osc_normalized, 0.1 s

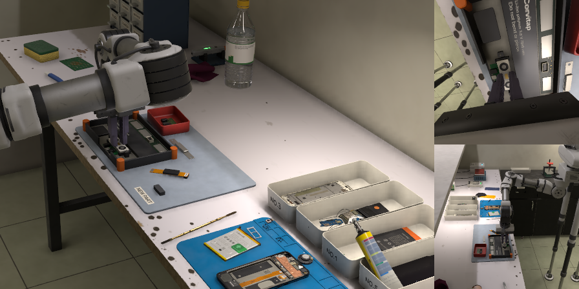R 626 316 833, 1 0 -100, 100 9 1, 12. Camera 205 -1070 1596, 38 80 -47, 91 -41 5

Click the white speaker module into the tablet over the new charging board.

[0.000, 0.000, 0.019, 0.000, 0.000, 0.000, 0.79]
